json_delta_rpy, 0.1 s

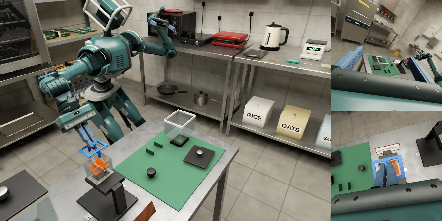R 430 -750 282, 60 -18 -78, -28 -96 0, 5. L 354 120 497, 69 -72 -7, -67 -68 30, 110. Base. Camera 868 -1193 738, -32 80 -51, 93 36 -2

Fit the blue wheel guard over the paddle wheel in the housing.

{"right": {"position": {"x": 1.9, "y": 0.1, "z": -5.6}, "grip": 0.00}}
